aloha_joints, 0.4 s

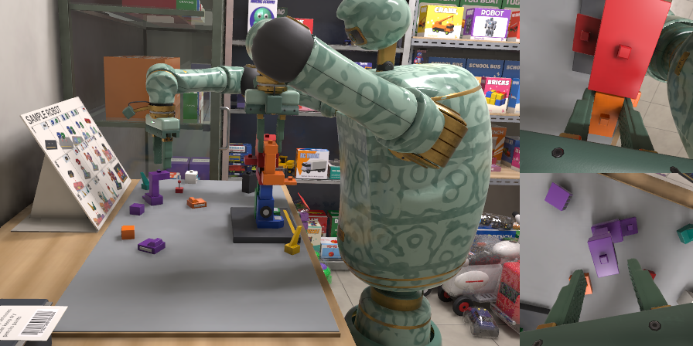R joints 110 27 -99 71 -116 108 -24, 604 -189 125, 0 -1 -100, 52 -85 1, 49. L joints 125 21 -87 119 -98 108 -25, 342 37 219, 0 0 -100, -100 -3 0, 28. Torso joints 273. Base. Camera 436 1020 416, -7 -97 -25, -100 6 5
[2.189, 0.363, -1.526, 2.070, -1.711, 1.881, -0.432, 0.25, 1.915, 0.479, -1.724, 1.232, -2.017, 1.885, -0.412, 0.44, 0.273, 0.000, 0.000, 0.000]

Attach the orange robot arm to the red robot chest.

[2.171, 0.367, -1.537, 2.084, -1.726, 1.863, -0.426, 0.00, 1.914, 0.478, -1.724, 1.228, -2.016, 1.885, -0.414, 0.44, 0.273, 0.000, 0.000, 0.000]
